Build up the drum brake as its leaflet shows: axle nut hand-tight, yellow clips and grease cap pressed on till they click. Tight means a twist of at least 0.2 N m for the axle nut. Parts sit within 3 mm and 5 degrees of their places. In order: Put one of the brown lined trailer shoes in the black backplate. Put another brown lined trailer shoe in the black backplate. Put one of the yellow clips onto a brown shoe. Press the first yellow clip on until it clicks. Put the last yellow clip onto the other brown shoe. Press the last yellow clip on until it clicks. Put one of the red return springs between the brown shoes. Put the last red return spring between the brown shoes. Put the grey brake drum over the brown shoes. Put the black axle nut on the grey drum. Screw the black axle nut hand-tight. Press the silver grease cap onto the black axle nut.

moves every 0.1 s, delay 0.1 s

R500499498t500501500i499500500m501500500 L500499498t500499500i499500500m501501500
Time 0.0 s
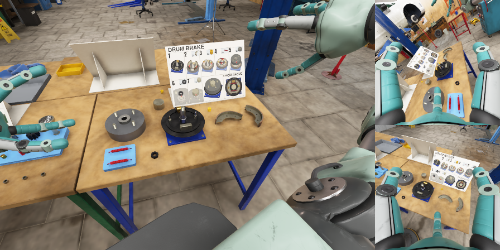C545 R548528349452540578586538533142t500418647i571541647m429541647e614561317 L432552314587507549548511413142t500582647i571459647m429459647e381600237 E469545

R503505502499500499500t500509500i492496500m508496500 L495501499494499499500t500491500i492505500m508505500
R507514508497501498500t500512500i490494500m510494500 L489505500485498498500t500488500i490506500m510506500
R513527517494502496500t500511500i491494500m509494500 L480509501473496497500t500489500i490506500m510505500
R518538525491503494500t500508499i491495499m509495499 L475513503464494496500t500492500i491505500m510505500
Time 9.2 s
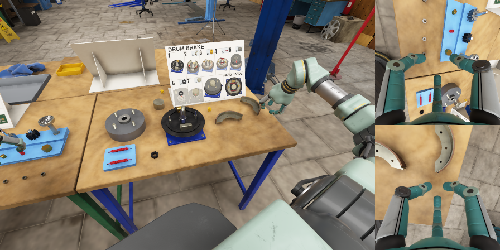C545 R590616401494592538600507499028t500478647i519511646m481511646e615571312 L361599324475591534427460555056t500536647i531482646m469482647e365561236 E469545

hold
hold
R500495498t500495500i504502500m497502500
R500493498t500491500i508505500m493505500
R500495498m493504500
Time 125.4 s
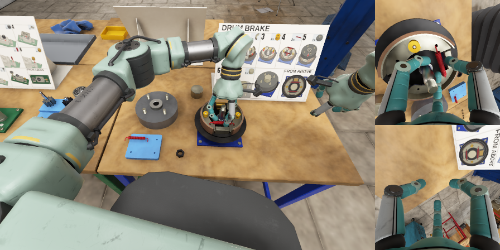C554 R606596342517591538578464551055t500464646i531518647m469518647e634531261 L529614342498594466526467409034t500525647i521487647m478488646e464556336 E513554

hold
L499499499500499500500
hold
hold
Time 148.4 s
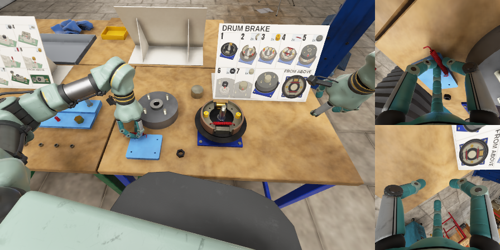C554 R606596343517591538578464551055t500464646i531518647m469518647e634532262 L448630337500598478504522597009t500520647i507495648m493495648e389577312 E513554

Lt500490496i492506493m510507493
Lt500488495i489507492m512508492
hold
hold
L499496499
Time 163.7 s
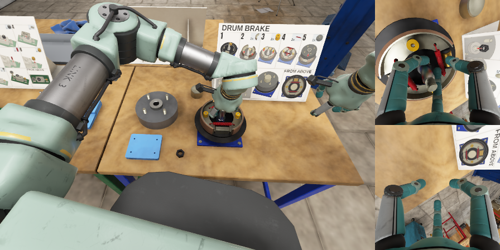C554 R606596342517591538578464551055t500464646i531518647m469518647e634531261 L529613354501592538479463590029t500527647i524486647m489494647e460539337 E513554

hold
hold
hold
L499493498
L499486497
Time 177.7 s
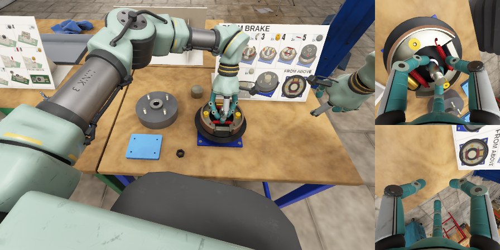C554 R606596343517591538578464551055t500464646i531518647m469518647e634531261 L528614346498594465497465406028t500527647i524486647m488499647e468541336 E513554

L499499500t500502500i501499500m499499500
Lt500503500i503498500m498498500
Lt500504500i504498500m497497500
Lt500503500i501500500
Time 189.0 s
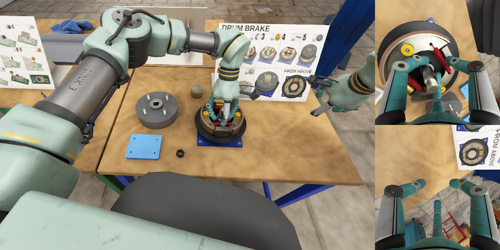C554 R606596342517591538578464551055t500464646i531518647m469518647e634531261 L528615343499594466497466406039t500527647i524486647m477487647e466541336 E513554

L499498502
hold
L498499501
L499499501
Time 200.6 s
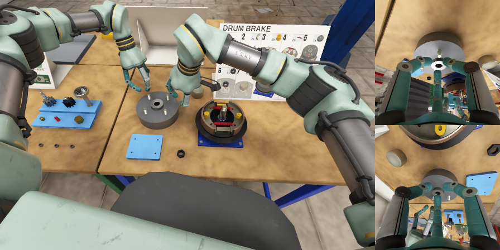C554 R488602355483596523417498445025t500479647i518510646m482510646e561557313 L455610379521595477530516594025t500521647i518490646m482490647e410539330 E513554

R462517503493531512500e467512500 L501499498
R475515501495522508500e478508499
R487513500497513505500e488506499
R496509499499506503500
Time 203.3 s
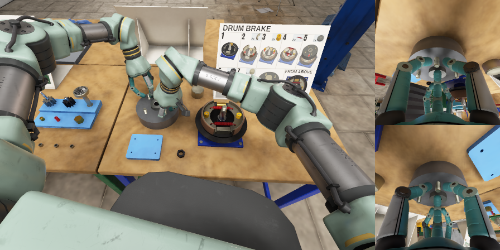C554 R477619357479595523404485477025t500479647i518510646m482510646e552568312 L457619379521595476534516593025t500521647i518490646m482490647e413545331 E513554

R501502499
hold
R501499499
hold
Rt500504500i497498500m503498500 Lt500495500i497502500m504502500
Rm504498500 Li496502500m505503500
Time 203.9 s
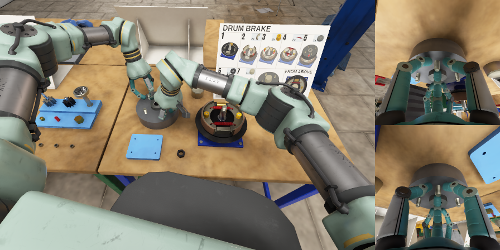C554 R477621357479595523404485477025t500480646i518510646m482510646e552569312 L457621379521595477534516593025t500520647i518490646m482490647e413545331 E513554

Rt500505500i496498500m504498500 Lt500494500i496502500m505503500
Rt500505500i496498500m504498500 Lt500494500i496502500m505503500
Rt500504500i496498500m504498500 Lt500495500i496502500m505503500
Rt500505500i496498500m504497500 Lt500494500i496502500m505503500
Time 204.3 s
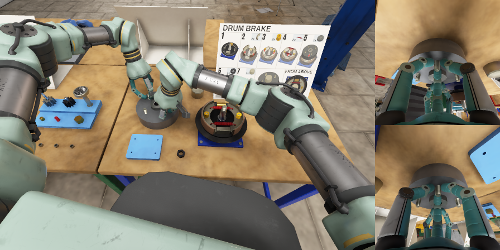C554 R477621357479595523404485477014t500486646i513508646m487508647e552569312 L457621379521595476534516593012t500513647i514492647m488493647e413545331 E513554

Rt500505500i496498500m504497500 Lt500496500i496502500m501500499
Rt500505500i500499500m501500500 Lt500498499i499501499m504502498
Rt500505497i492495495m508496495 Lt500487492i485509490m518510488
Rt500516489i478487484m523487483 Lt500479486i475515481m529517479
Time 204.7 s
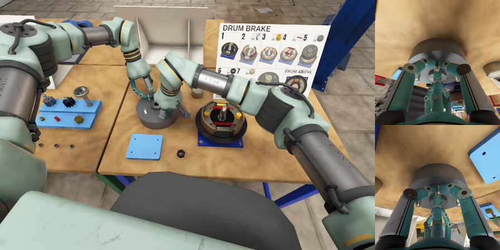C554 R477621357479595523404485477009t500490647i512507647m488507647e552569312 L457621379521595477534516593009t500511647i512493647m489494648e413545331 E513554

Rt500526481i467481471m533481470 Lt500478486i474515480m530517477
Rt500527480i465480468m535480467 Lt500478486i473515479m530517476
Rm535481468 Lt500476483i470517475m533518472
Ri466481469 Lt500473481i467518471m535520468
Rt500525482 Lt500472479i466519469m536520465
Lt500472480
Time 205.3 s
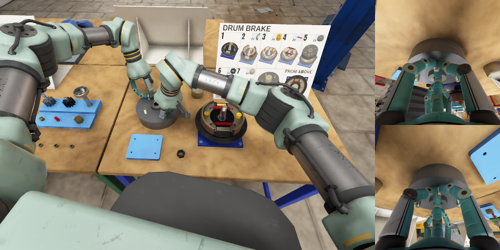C554 R476621357480595522404485477004t500492645i510505645m490505646e551569311 L457621378520595477534516593004t500508646i510495645m491495647e413545331 E513554

Lm536520466
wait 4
R500496498
hold
hold
R500492497 L500494498
R500489497i465482469m535482468 L500491498
R500486498 L500487498
R501483498 L500484498t500473480i465518469m537520465
R502481497 L501480497
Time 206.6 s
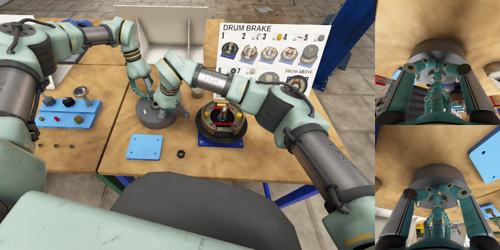C554 R476620356480595522404485477004t500492645i510505645m490505646e552567311 L457620378520595476534516593004t500508646i511495645m491495647e413544330 E513554

R503475496 L502478497
R505471496 L503471497
R507467496 L505466497
R512464494 L510462495
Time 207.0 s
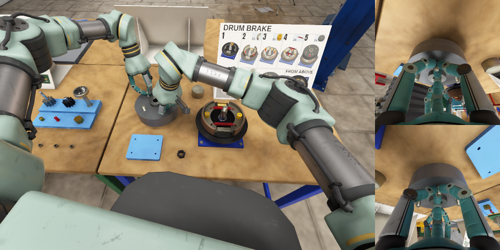C554 R477613356480595522404485477004t500492645i510505645m490506646e553562312 L458614378520595476534516593004t500508645i511495646m491495647e412540330 E513554

R517461492501499500500 L515460493500499500500e509479501
R524457490 L522456491e512478502
R530454488i465483469m536482466 L528453489e515477502
R534453486 L533453487500499500500e518478503
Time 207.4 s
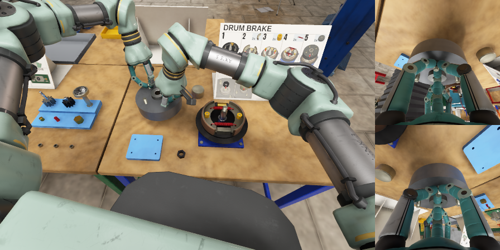C554 R483601355480595523404485476004t500492645i510505645m490506646e561554313 L463601376521595477533516593004t500508645i511494646m491495647e414532329 E513554

R537456485500499501500 L536455486e520479503
R540461485 L539460485500499500500e523481504
R544466484500499500500 L542465484e526485505
R548474483500499500500 L546473483500499500500t500474481i464517468e529489506
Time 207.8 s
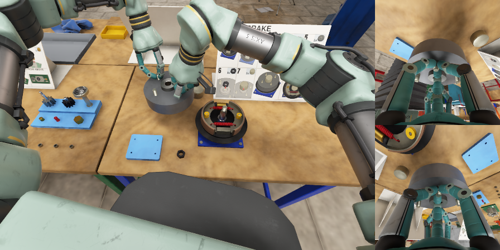C554 R495588351479595523404484475004t500492645i510505645m490506646e574547311 L475588372521595477532516593004t500508645i511494646m491495647e419525330 E513554

R551481482500499500500 L549480482e531493506
R552487481 L551487482500499500500e534496507
R553491480500499500500 L552491482e535500507
R552494480t500524483i465484469 L552493481500498500500e536500506
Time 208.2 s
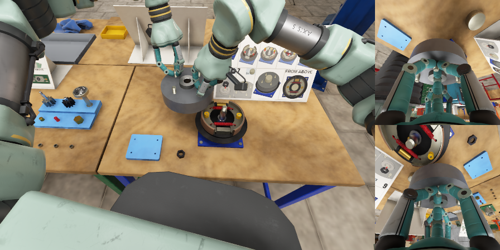C554 R513583346479595522405485474004t500492644i510505645m490506646e590545306 L492583366521595477531516594004t500508645i511494646m491495647e429523332 E513554

R552495481500499500500 L551494481e538502506
R549495482 L548494482e538500504
R546495483 L544495483500499499500e537503504
R537499485500499500500 L536499486e531504503
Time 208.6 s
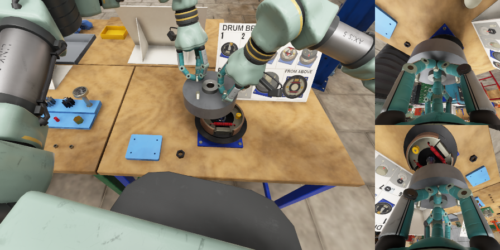C554 R530583340479595522405485473004t500492644i510506645m490506646e605546297 L510583361521595477530516594004t500508645i511494646m491495647e440523334 E513554

R528503488 L527504489e525508503
R515508492t500524484m537481465 L515508494e518509503
R506508496 L505508497e509509502
R500505498 L499504499e505508502
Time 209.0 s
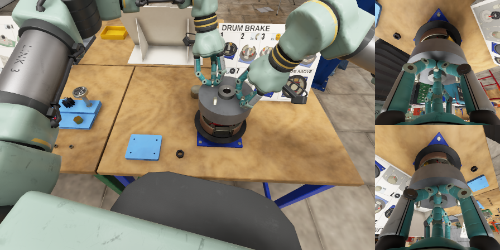C554 R539586337478595521405485472004t500492645i510506645m490506646e611549292 L519586358521595477530516594004t500508645i511494646m491495647e445525335 E513554

R498499498 Le503504501
hold
hold
hold
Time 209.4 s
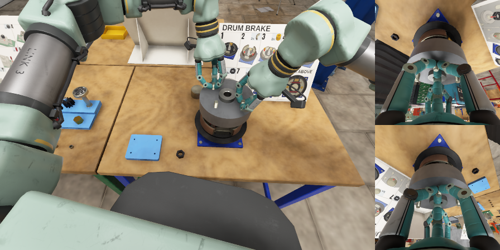C554 R540588337479595521405485472004t500492645i510506645m490506646e612550291 L519588358521595477530516594004t500508645i511494646m491495647e445526335 E513554

hold
hold
Rt500523484i464484469m537481464
hold
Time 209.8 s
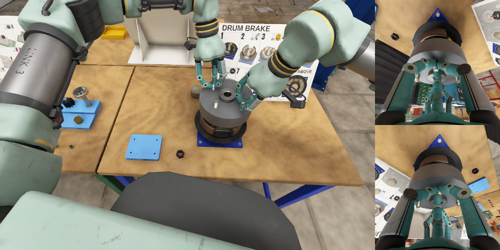C554 R540588337478595521405485472004t500492645i510506645m490506646e611550292 L519588358521595477530516594004t500508645i511494646m491495647e445526335 E513554

Lt501474482i463516468m537519465
hold
hold
R499501498501500502500 L498500498500499502500
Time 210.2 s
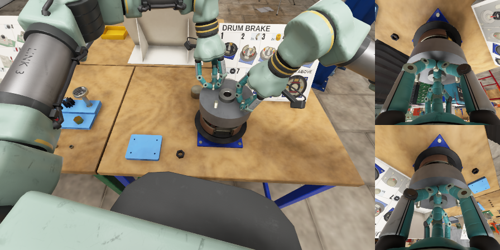C554 R540588337479595521405485472004t500492645i510506645m490506646e611550292 L519588358521595477530516594004t500508645i511494646m491495647e445526335 E513554

R499508498501500504500 L498505498500499504500
R499512498i464485469m538481463 L498510498
R500510497 L499509498
R500508497500500501500 L499508498
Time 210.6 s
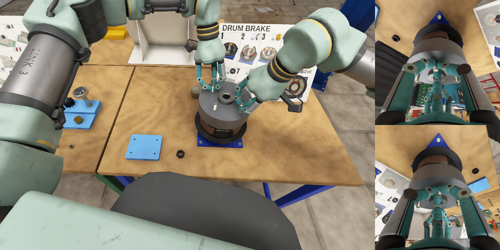C554 R539592337475594522406482472004t500492645i510506645m490506646e612555290 L519592358518596477528517594004t500508645i511494646m491495647e447528335 E513554

R499508497 L498508498
R499508497 L498508498t501475483i463517467
R499508498 L498508499
R500508498t500522485m538481462 L498509499
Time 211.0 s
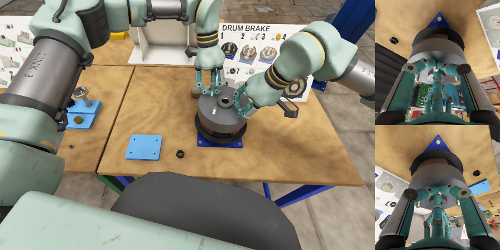C554 R539597337475594521406481472004t500492645i510506645m490506646e613558290 L519597358518596477528517594004t500508645i511494646m491494647e447531336 E513554

R500511498 L498511499
R499513498 L498512499
R499513498 L498512499
R499512497 L498511498
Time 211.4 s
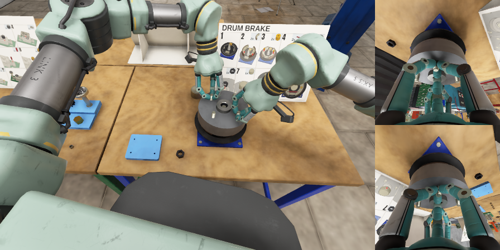C554 R539602337475594521406481472004t500492645i510506645m490506646e613562289 L519602358518596477528517594004t500508645i511494646m491494647e447535337 E513554

R499510497 L498509498
R499504498 L498504499t501475483i462516466m537520464
hold
hold
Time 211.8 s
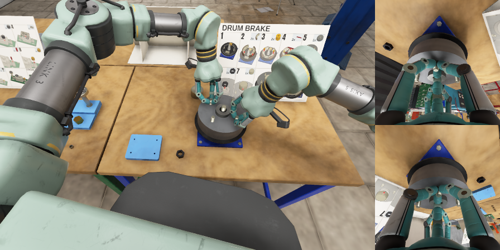C554 R539607337475594521406481472004t500492645i510506645m490506646e613564288 L519607358518596477528517594004t500508645i511494646m491494647e447537337 E513554

R499501498t500517490i470488478m531485474 L498500498t501481488i471514477m531516475
Rt500506497i489496494m512494493 Lt500493496i488505494m512506493
Rt500499500i501500500m499500500 Lt500501500i501500500m499500500
R498499498t500498500i502501500m499501500 L498499498t500502500i501499500m498499500
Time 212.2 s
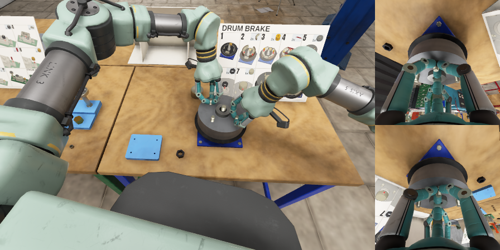C554 R540607338475594522406481472006t500491645i510506645m489506647e613564289 L519607358518596478528517594006t500509646i511494646m490494647e447537338 E513554

R498493499t500497500i503502500m498501500 L498492498t500502500i502498500m498498500
R498484499t500497499i503502500m498502499 L498484498t500503499i503498499m498498499
R499476499t500491500i506504500m494504499 L499476499t500510500i508495500m492495499
R499473498t500491501i505503501m495503500 L499473498i505497500
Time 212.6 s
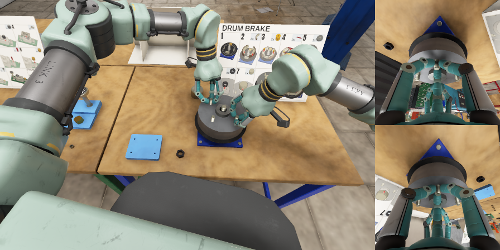C554 R539604338475594522406481472013t500487645i513508645m486508646e613562289 L519604358518596477528517594013t500513646i514492645m487492647e447534337 E513554

R499476498 L499476498i503498501m495497500
R499482499 L500482498
L499490499
R500495499 Lm500501500
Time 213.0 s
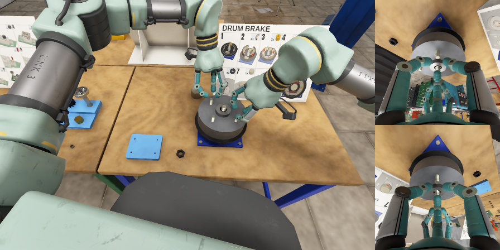C554 R539597338475594522406481472025t500479646i517510646m482510646e613558291 L519596358518596477528517594027t500521646i518489646m481489646e447531337 E513554

L499498499
hold
Ri501500500
hold
hold
